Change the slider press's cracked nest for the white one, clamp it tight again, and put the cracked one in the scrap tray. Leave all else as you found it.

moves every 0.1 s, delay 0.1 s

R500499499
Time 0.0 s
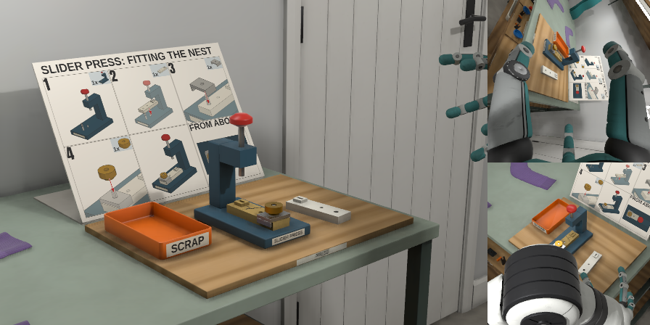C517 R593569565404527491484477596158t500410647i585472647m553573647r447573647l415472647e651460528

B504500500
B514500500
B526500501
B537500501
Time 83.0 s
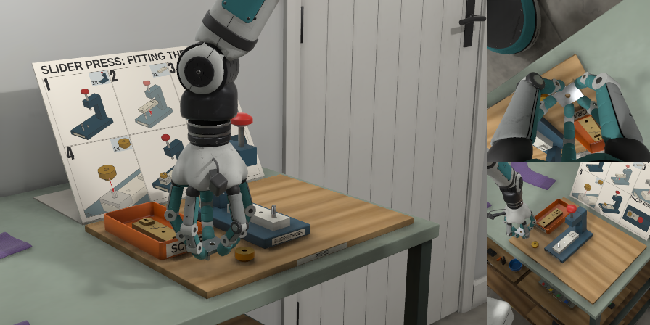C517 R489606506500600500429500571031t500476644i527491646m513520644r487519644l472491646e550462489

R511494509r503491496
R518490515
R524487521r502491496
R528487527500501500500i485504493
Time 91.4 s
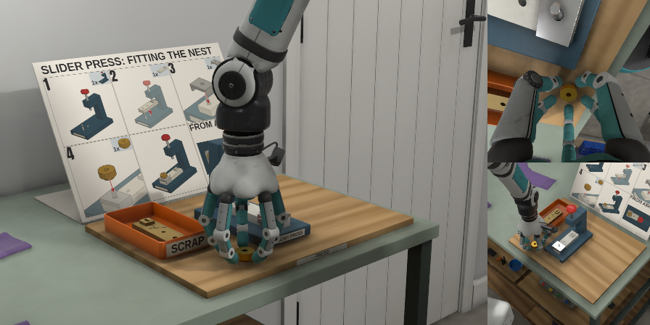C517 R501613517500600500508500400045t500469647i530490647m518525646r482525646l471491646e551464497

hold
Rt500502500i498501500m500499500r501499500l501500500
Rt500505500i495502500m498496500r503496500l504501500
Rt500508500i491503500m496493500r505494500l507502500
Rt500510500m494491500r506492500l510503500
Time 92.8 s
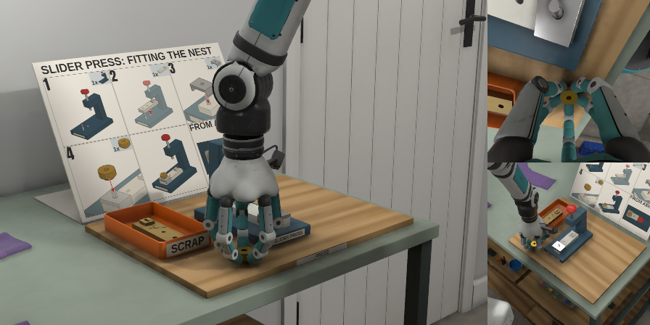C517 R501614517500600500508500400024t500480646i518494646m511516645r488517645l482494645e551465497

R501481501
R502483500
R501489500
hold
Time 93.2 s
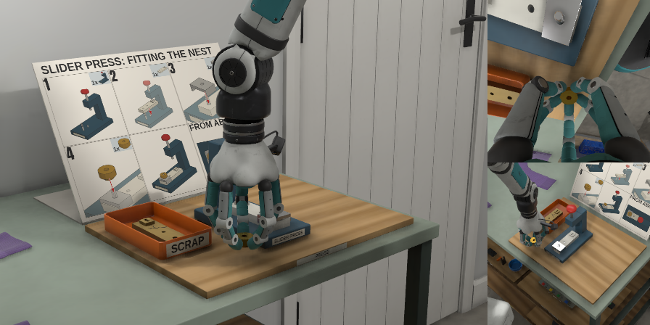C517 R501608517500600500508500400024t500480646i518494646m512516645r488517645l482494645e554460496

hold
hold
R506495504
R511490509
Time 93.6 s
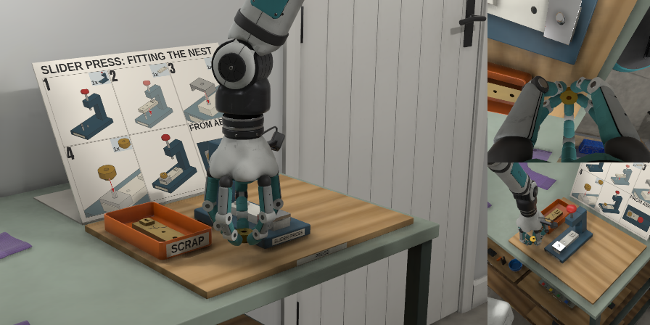C517 R501607517500600500508500400024t500480646i518494646m512516645r488517645l482494645e554460496

R517483515
R521480521
R522483530501500501500
R520488535
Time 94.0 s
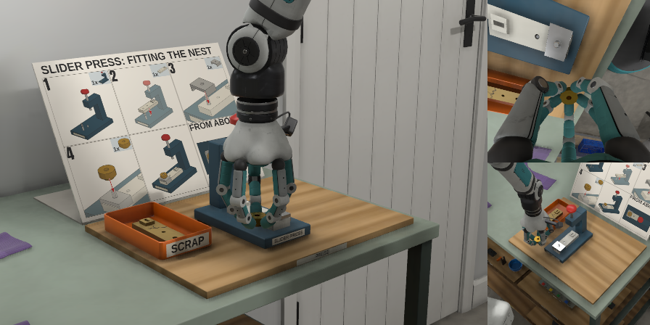C517 R507601523500600500508500400024t500480646i518494646m512516645r488517645l482494645e560454498

R514494534501500501500
R507498530
R503501522
R501502515
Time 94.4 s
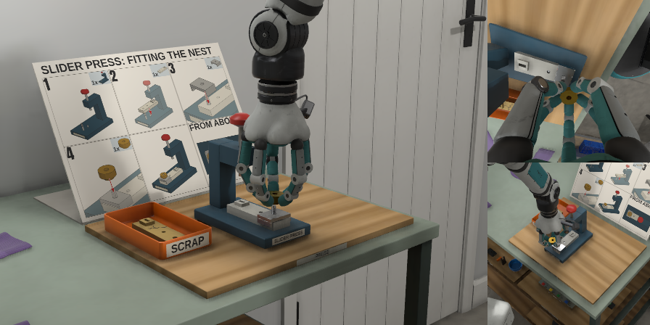C517 R513598537498600501508501400024t500480646i518494646m512516645r488517645l482494645e565453504

R500501508i488506493m494487493r507488493
hold
R501499500501500501500
hold
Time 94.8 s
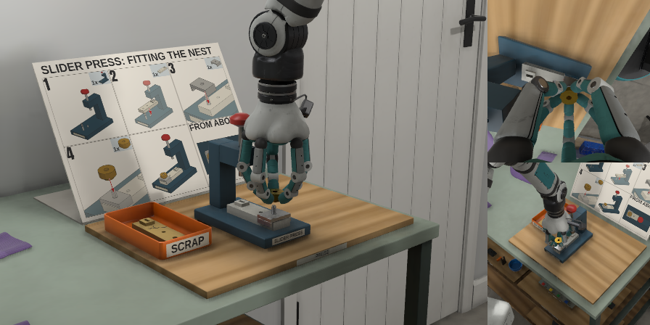C517 R513599541499600501508501400024t500480646i518494646m512516645r488517645l482494645e564454506

hold
R500501499
R499503499500500499500
R500504500
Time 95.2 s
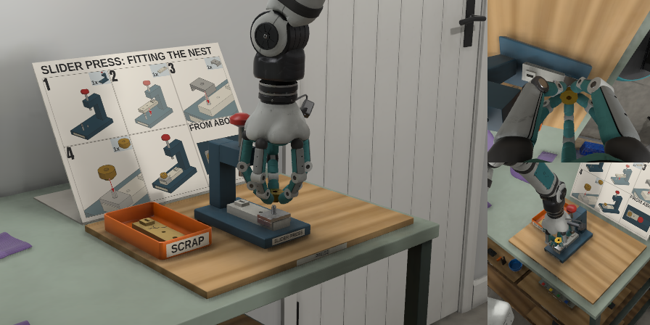C517 R513599541498600502508502400024t500480646i518494646m512516646r488517645l482494645e564454506

R501503501
hold
R500500500
R500500499
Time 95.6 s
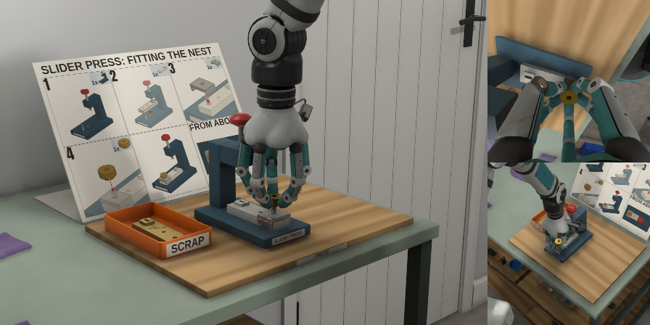C517 R513601541499600502508502400024t500480646i518494646m512516646r488517645l482494645e563455507

R500500498
R502500498
R503500499
R502503501
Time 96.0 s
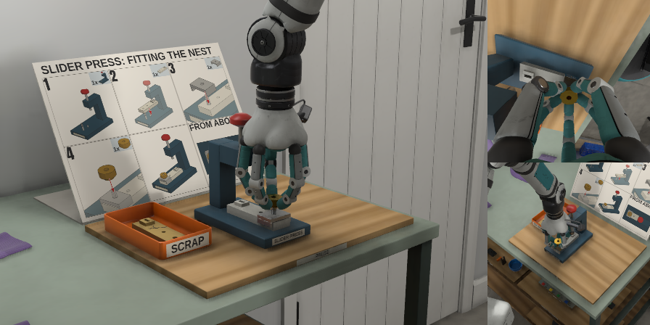C517 R513601541499600502508502400024t500480646i518494646m512516646r488517645l482494645e563456507

R501505501
R501504501
hold
R501499500
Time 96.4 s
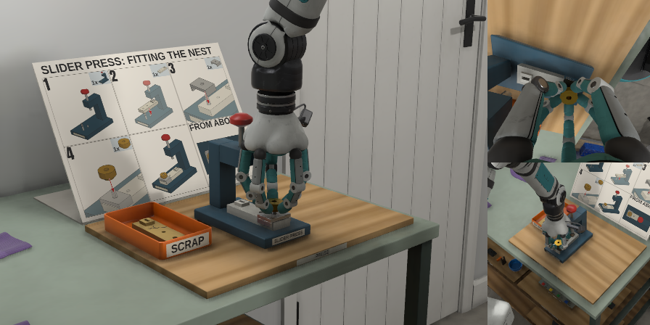C517 R513603541499600502508502400024t500480646i518494646m512516646r488517645l481494645e562457507

Ri489506494l512505494
R501499500500503500500t500511494i487506492m492486491r508486492l514505492
R501499501500521501500t500508496i492505495m495490494r505490495l509504495
R501499501499541501500t500507497i493505496m496491495r504491496l508503496
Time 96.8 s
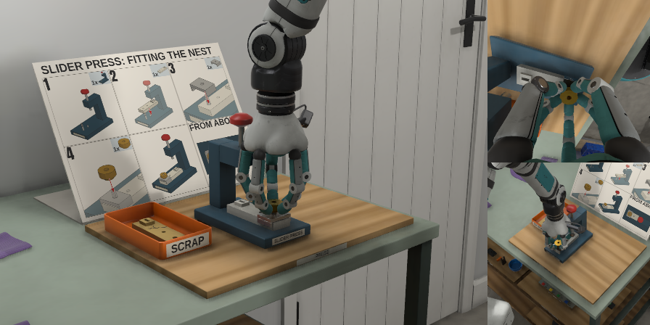C517 R513603541499600502502502400024t500480646i518494646m512516645r488517645l482495645e562457507

R501499500499551501500
R501499500499553501500i492505496m495490495r505490495
R501499500499554501500t500508496i491505495m494490494r505489494l509503495
R501499500499554501500l510503495
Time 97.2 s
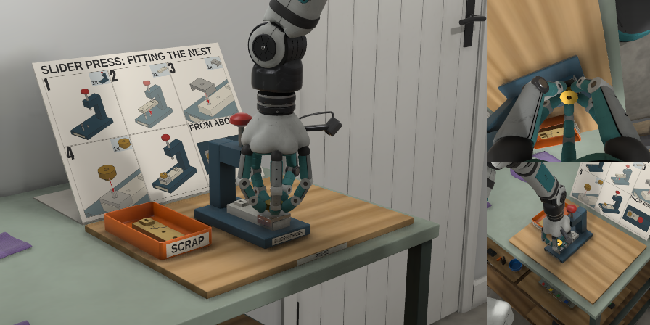C517 R513603541499600502435500424025t500480646i519494646m513516646r488517646l481495645e562457507

R501499500500553501500l509502495
R501499500500553501500
R501499501499553502500m494490495r505490495
R501499501499553502500
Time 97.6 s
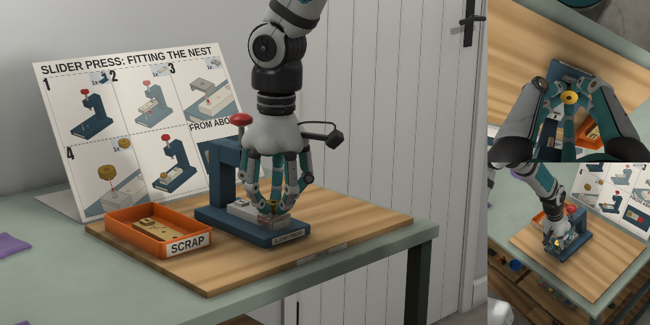C517 R513603541499600502400499493024t500480646i519494646m512516645r488517646l482495645e562457507

R501499501499554501500
R500499501499554501500t500507496i492506496l508502496
R500499501499553502500
R501499501499553502500m494491495
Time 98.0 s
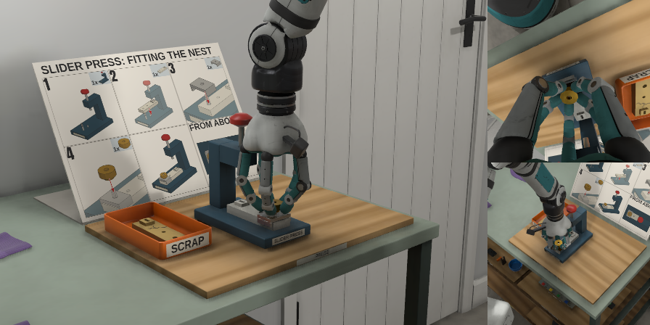C517 R513603541499600502425498566024t500480646i519494646m512516646r488517646l482494645e562457507

R501499501499553501500
R501499501499553501500r504491495
R501499501500554501500
R501499501500554501500
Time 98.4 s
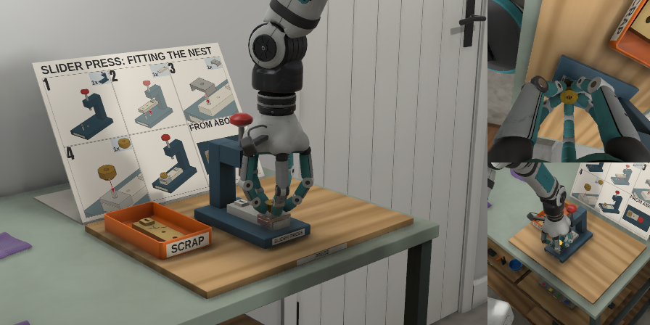C517 R513603541498600502492498600024t500480646i519494646m512516646r488517646l482494645e562457507

R501499501499553502500
R501499501499553502500
R501499501499553501500
R501499501500550501500t500506497i494505496m496494496r503494496l506502497
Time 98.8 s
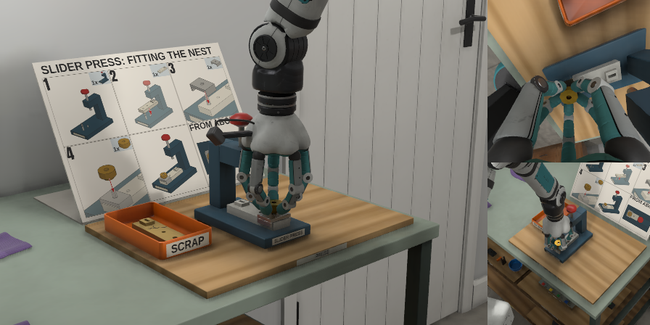C517 R513603541498600502565500576024t500479646i519494646m512516646r488516645l482494645e562457507

R501499501501532502500t500502499i498502499m499498499r501498499l502501499
R501499500502512503500t500499500i501500500m501500500r500501500l501500500
R501499500503502503500m501500500l499500500
R501499499503500503500t500499500i501500500m501501500
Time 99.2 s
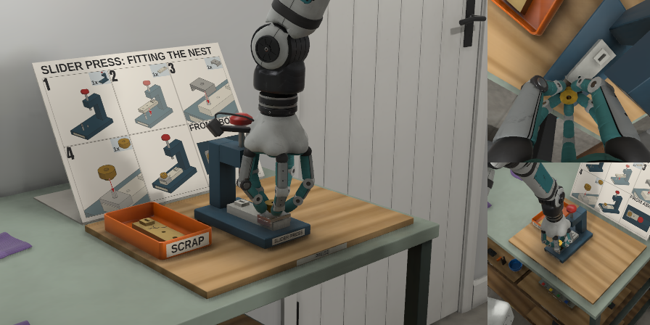C517 R513603541496600504589501546027t500478646i520493646m513517646r487518646l481494645e563456507

R501499499503500503500t500499500i501500500r499500500l499500500
R501499499503496502500t500497500i503499500m502502500r498502500l497499500
R501499499503478500500t500496500i504499500m502503500r497503500l496498500
R501499500504458497500r497503500
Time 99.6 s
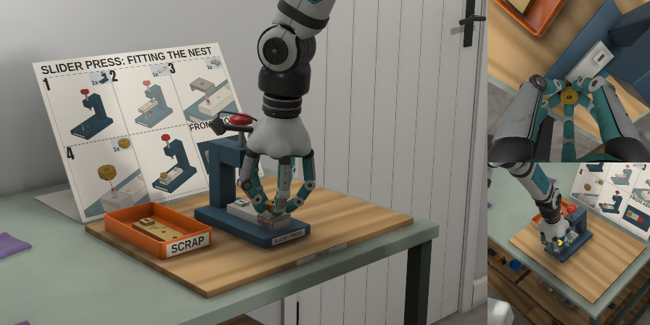C517 R513603540493599508586502551031t500476646i522493646m514518646r486519646l479493645e563455506

R501499501504448496500r499502500l499499500
R501499500504447496500t500499500i502499500m501502500r499501500l499500500
R501499500504447496500t500499500i502499500m501502500l498500501
R501499500504447495500r499501501
